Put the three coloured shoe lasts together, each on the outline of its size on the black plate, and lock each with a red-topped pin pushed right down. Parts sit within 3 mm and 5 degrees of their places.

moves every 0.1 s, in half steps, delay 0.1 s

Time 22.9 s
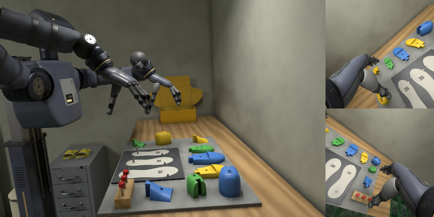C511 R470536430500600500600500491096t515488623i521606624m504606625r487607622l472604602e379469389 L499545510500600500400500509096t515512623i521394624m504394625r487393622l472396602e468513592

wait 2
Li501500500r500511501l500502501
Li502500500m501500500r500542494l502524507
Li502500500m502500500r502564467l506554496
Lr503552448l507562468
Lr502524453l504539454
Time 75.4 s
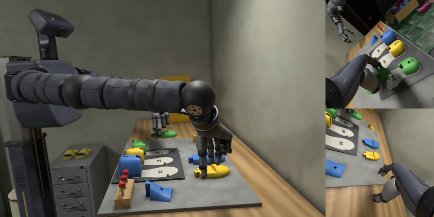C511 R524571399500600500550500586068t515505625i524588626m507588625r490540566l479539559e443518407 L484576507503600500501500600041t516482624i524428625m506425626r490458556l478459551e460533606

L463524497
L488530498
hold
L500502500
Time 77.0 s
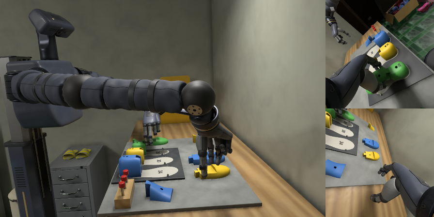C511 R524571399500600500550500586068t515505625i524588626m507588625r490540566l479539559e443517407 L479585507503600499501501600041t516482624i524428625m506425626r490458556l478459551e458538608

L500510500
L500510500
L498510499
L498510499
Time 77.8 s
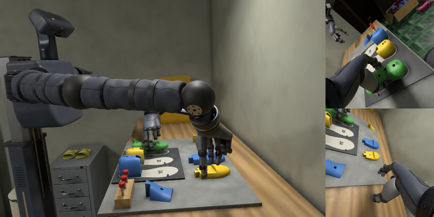C511 R524571399500600500550500586068t515505625i524588626m507588625r490540566l479539559e443517407 L479590507503600499501501600041t516482624i524428625m506425626r490458556l478459551e457540607

L498510499
L500510500e499500502
L499510502e500498500
L499510502
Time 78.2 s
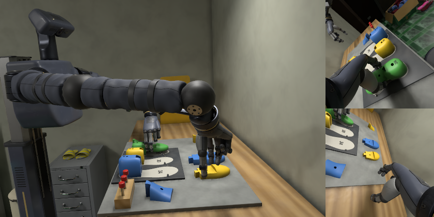C511 R524571399500600500550500586068t515505625i524588626m507588625r490540566l479539559e443517407 L479593507503600499501501600041t516482624i524428625m506425626r490458556l478459551e457541607

L500510500
L500510500
L500510500t502464489r500499500
L500510500
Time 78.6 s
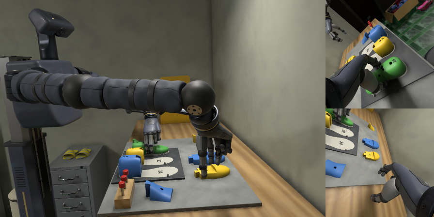C511 R524571399500600500550500586068t515505625i524588626m507588625r490540566l479539559e443517407 L479595507503600499501501600041t516482624i524428625m506426626r490458556l478459551e457542607

L498508499
hold
hold
hold
Lt501474494i498513497m500514495
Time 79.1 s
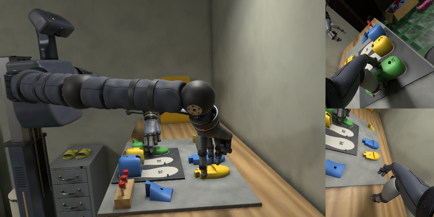C511 R524571399500600500550500586068t515505625i524588626m507588625r490540566l479539559e443517407 L479596507503600499501501600041t515482624i524428625m506425626r490457556l478459551e457542607

Lt500492499i499504499m500504499
Lt500501500i500499500m500499500
Lt500502500i500498500m500498500
Lt500503500i500496500m500497500
Lt500504500i500495500m500496500
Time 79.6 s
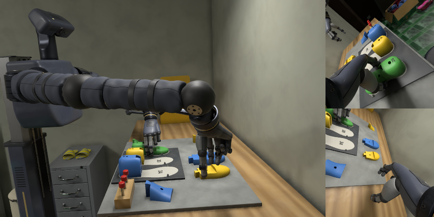C511 R524571399500600500550500586068t515505625i524588626m507588625r490540566l479539559e443517407 L479596507503600499501501600046t515485625i524426626m506423626r490457556l478459551e457542607

Lt500505500i500493500m500494500r500500503l500501501
Lt500502500i500495500m500497500r500503506l500502505
Lr500501504
Lt500498500r500503504
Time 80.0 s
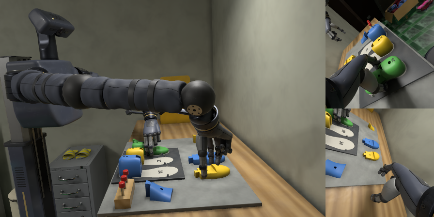C511 R524571399500600500550500586068t515505625i524588626m507588625r490540566l479539559e443517407 L479596507503600499501501600055t515489625i524419626m506418626r490459560l478460554e456542607

Lr500502503l501501503
Lr500502503l501501503
Lr500500502
Lr500500502
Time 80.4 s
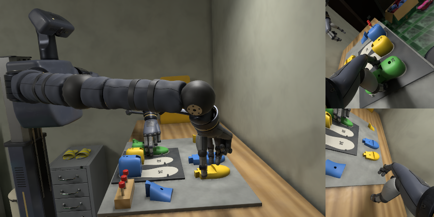C511 R524571399500600500550500586068t515505625i524588626m507588625r490540566l479539559e443517407 L479596507503600499501501600054t515487625i524419626m506419626r490461565l479462558e456542607

Lr500499501l500500501
R499496502500498500500 L500494500r500499501
R501484511500496500500 L500472500r500499501l500499501
R503476526499490498500 L499448504500502500500t500502500i500498500m500498500
R504496557498478493500 L492428519500504500500
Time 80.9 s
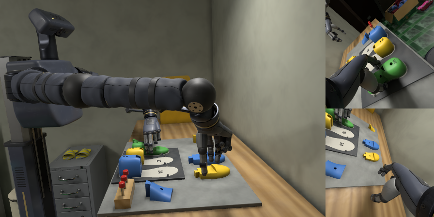C511 R524568401501600500547500588068t515505625i524588626m507588625r490540566l479539559e443516406 L479590507504600499501501600054t515488625i524419626m506418626r490460566l478461559e457540607

R504524585499468489500 L480424538499510502500t500502500i500498500
R506540600500462487500e498516501 L468448564501518502500
R507540602498462487500 L460480586501526502500
R507540602498462487500 L454498597501528502500
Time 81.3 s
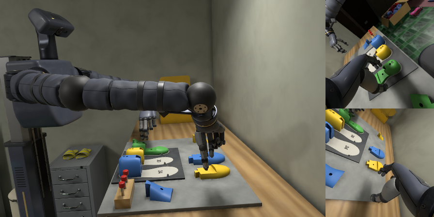C511 R526575421509600499522499597068t515505625i524588626m507588625r490540566l479539559e443519406 L473579520503600499513501599057t515489625i524417626m506417626r490460566l478461559e452534619

R508538600498462487500 L452502598501528504500
R506538598497462489500 L454508593501526504500
R506540592499466489500e527518542 L459520582503524503500
R505540566500474492500 L475536549501514502500e469498526
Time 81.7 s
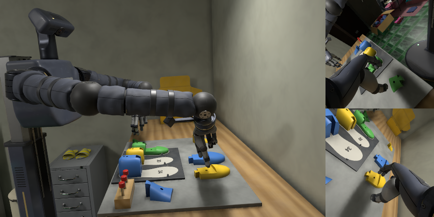C511 R528584443518598501495500600068t515505625i524588626m507588625r490540566l479539559e448524414 L463581540501600499532500595057t515489625i524417626m506417626r490460566l478461559e439532632

R504536537500486494500 L490546518
R502522515501494498500 L499530502
R499508502500498500500 L499510498502500501500
hold
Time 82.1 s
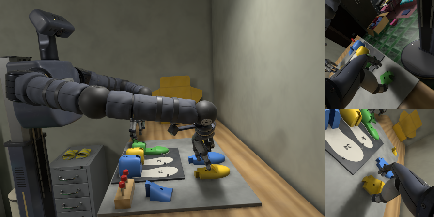C511 R529589448520598503487500599068t515505625i524588626m507588625r490540566l479539559e449526417 L462587542500600499534500594058t515489625i524417626m506417626r490460566l478461559e437533633

R498498499
R500502500 L500496500
R500522500 L502482501
R500540500 L500474500
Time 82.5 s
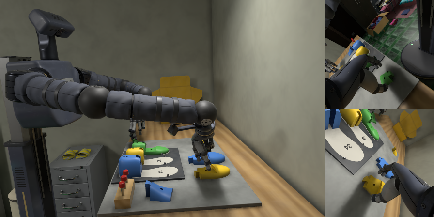C511 R529590448520598502488500599068t515505625i524588626m507588625r490540566l479539559e449527418 L462586542500600500534500594058t515489625i524417626m506417626r490460566l478461559e438533633

R500542500 L500496500
R500532500 L500522500
R500518500 L500522500
hold
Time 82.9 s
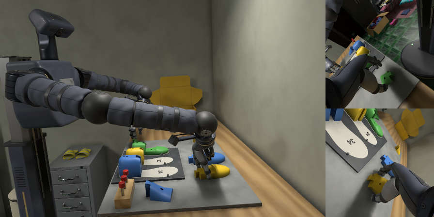C511 R529597448520598502488500599068t515505625i524588626m507588625r490540566l479539559e450531420 L462587542500600500534500594058t515489625i524417626m506417626r490460566l478461559e438533633

L500500500
Rt500504500i500496500m500495500
Rt500511500i500489500m500488500
Ri500489500m500488500
Rt500510500i500489500
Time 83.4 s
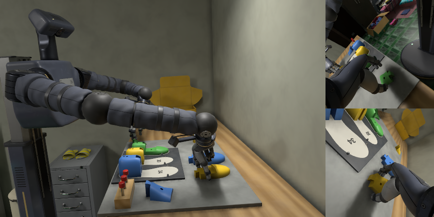C511 R529597448520598502488500599055t515511625i524581626m507582626r490540566l479539559e450531420 L462587542500600500534500594058t515489625i524417626m506417626r490460566l478461559e438533633

Rt500498500i500488500m500503500
Rt500506499i499497499m500496498
Rt501521497i499493498m499489497r500500497l500500498
Rt503536491i498488496m499482495
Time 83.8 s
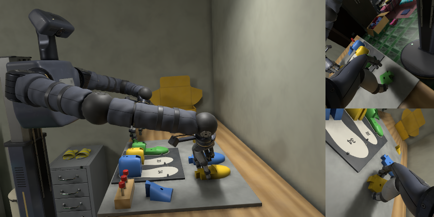C511 R529597448520598502488500599051t515511625i524575626m507579625r490540566l479539559e450531420 L462587542500600500534500594058t515489625i524417626m506417626r490460566l478461559e438533633

Rt503537491i498484497r500500497l501500497
Rt503537490i498481496m500481495r500500497
Rr500500497l501501498
Rm499480495r500500497l500500498
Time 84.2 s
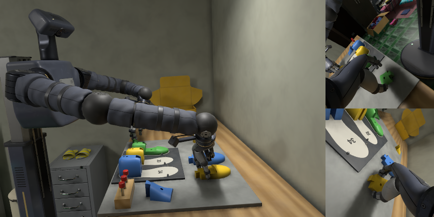C511 R529597448520598502488500599048t515514624i523576625m507578625r490540562l479539556e450531420 L462587542500600500534500594058t515489625i524417626m506417626r490460566l478461559e438533633

Rm499481495r500500497l500500498
R500494500 L500496500
R500474500r500501497l500501498 L500480500
R495450503 L500472500
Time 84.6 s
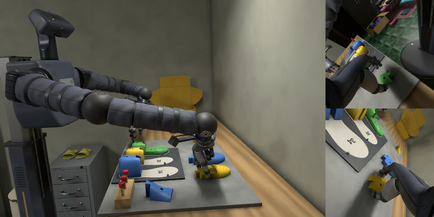C511 R529597448520598502488500599047t515514625i523576625m507578625r490540559l479540554e450530420 L462587542500600500534500594058t515489625i524417626m506417626r490460566l478461559e438533633

R477434514501502498500e479460446 L498496499
R453432530501504498500r499501499l500501498e464454426 L498522499
R430448544501504498500e452460423 L498522501
R417466554501506498500e448470430
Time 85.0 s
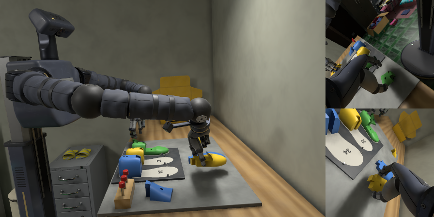C511 R522583452521598502490501599047t516514625i523576625m507578625r490541557l478541552e442522406 L462587542500600500534500594058t515489625i524417626m506417626r490460566l478461559e437533633

R413474562502506499500t502536490r500501499e454472444 L500500500
R412474563502504499500
R413474562501504498500
R411474559501506498500
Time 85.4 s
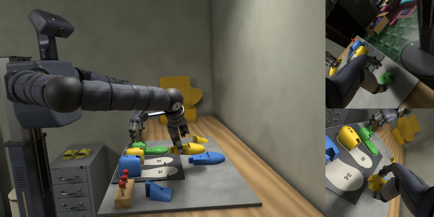C511 R504578465523597501494501600047t516514624i523576625m507578625r490542556l478541551e433516396 L462587542500600500534500594058t515489625i524417626m506417626r490460566l478461559e437534633

R411474559501506498500
R414476558501506498500e483472487
R421484556502506499500e490472493
R434498547502504499500
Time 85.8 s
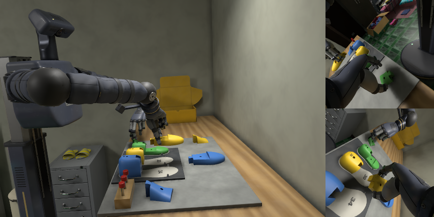C511 R486573478525597500499501600047t516514624i523576625m507578625r490542556l478541551e429510393 L462587542500600500534500594058t515489625i524417626m506417626r490460566l478461559e438533633

R461522526
R485536508
R498528501
hold
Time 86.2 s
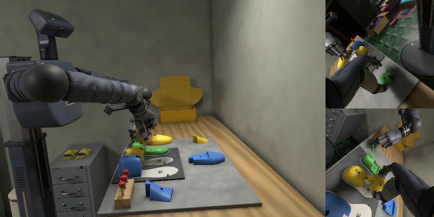C511 R478578483525597500500500600047t516514624i523576625m507578625r490542556l478541551e429512393 L462587542500600500534500594058t515489625i524417626m506417626r490460566l478461559e438533633

hold
hold
R498500499
R498506501499498498500
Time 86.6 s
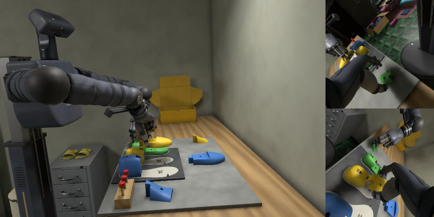C511 R479578483525597500500500600047t516514624i523576625m507578625r490542556l478541551e429512393 L462587542500600500534500594058t515489625i524417626m506417626r490460566l478461559e438533633

R497510503
R498510501501498498500
R500508500
R500508500
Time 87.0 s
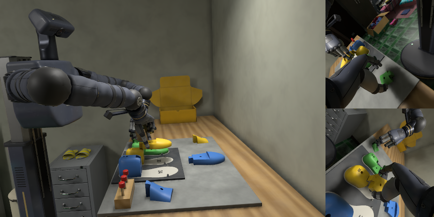C511 R478580483527596500499500600047t516514624i523576625m507578625r490542556l478541551e430513393 L462587542500600500534500594058t515489625i524417626m506417626r490460566l478461559e437533633

R500510500
R500510500t501536490i499482496r500501500
R500510500
R498510499
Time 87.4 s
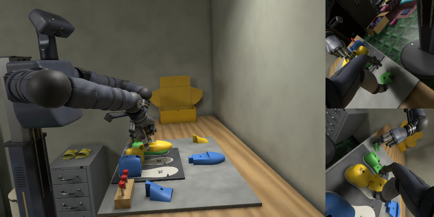C511 R478582483527596500499500600047t515514624i524576625m507578625r490543556l478541551e430514393 L462587542500600500534500594058t515489625i524417626m506417626r490460566l478461559e437533633

R498510499
R500508500
R500510500
R498510499e503498503
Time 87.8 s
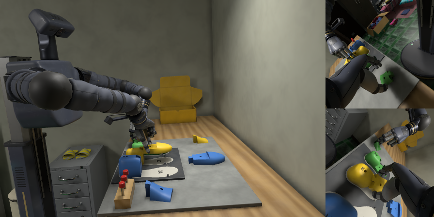C511 R478585483527596500499500600047t515514624i524576625m507578625r490543556l478541551e430515393 L462587542500600500534500594058t515489625i524417626m506417626r490460566l478461559e437533633

R498510499
R500510500
R500510500
R498510499
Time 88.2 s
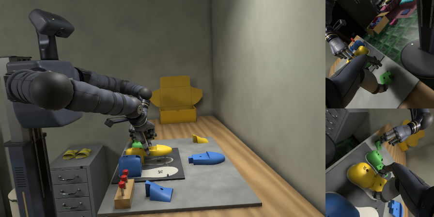C511 R478587483527596500499500600047t515514624i524576625m507578625r490543556l478541551e431515394 L462587542500600500534500594058t515489625i524417626m506417626r490460566l478461559e437533633

R498510499
R500510500
R500510500
R500510500
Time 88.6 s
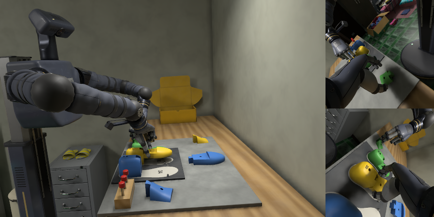C511 R478590483527596500499500600047t515514624i524576625m507578625r490543556l478541551e431517394 L462587542500600500534500594058t515489625i524417626m506417626r490460566l478461559e437533633

R498510499
R498510499
R500510500
R500510500
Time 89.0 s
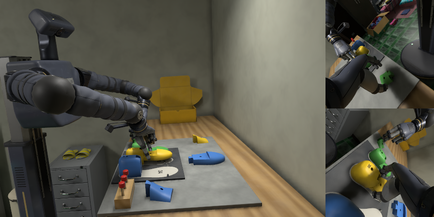C511 R478592483527596500499500600047t515514624i524576625m507578625r490543556l478541551e431518394 L462587542500600500534500594058t515489625i524417626m506417626r490460566l478461559e438533633

R498510499
R498510499t503536490m499480493
R500510500
R500510500
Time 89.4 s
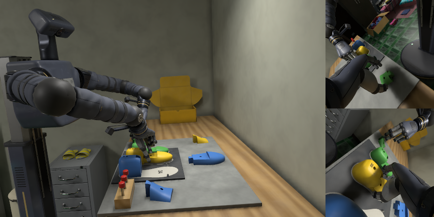C511 R478594483527596500499500600047t515514624i524576625m507578625r490543556l478541551e432519395 L462587542500600500534500594058t515489625i524417626m506417626r490460566l478461559e438533633

R500506500
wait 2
Rt502526495i499487498m499486497
Rt500508499i500496499m500496499
Rt500499500i500501500m500501500
Rt500498500i500502500m500502500
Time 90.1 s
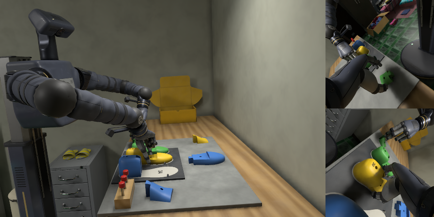C511 R478595483527596500499500600050t515512624i524576625m507579625r490543556l478541551e432520395 L462587542500600500534500594058t515489625i524417626m506417626r490460566l478461559e437533633

Rt500497500i500503500m500503500
Rt500496500i500505500m500504500
Rt500495500i500507500m500507500r500500503l501498502
Rt500498500i499506500m499504500r500498506l500498505
R500500500m499501500r500499504
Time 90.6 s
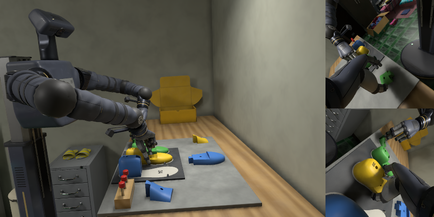C511 R478596483527596500499500600061t515507625i524583625m507585625r490543558l479540552e432520395 L462587542500600500534500594058t515489625i524417626m506417626r490460566l478461559e437533633

Rt500501500r500498506
Rt500501500l500501503
Rr500498503
Rt500501500r500500502l501500502
